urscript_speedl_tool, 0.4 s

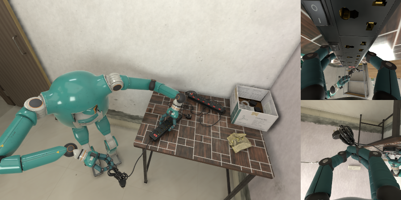R -223 902 417, 85 51 -14, 8 14 99, 0, tips 0 -6 143, 12 -1 139, -12 8 144. L 114 949 735, -40 83 -38, 69 -1 -73, 62, tips 0 38 145, 12 -42 147, -12 -41 146. Camera 972, 0 68 73, 100 0 0

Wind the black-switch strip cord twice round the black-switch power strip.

speedl(in_tool([0.007, -0.002, -0.003, 0.16, 0.44, -0.37]), a=5) # right
rq_move(255) # right
set_thumb([0.000, 0.000, 0.000]) # right
set_index([0.000, 0.000, 0.000]) # right
set_middle([0.000, 0.000, 0.000]) # right
speedl(in_tool([0.000, 0.000, 0.000, 0.00, 0.00, 0.00]), a=5) # left
rq_move(160) # left
set_thumb([0.000, 0.000, 0.000]) # left
set_index([0.000, 0.000, 0.000]) # left
set_middle([0.000, 0.000, 0.000]) # left
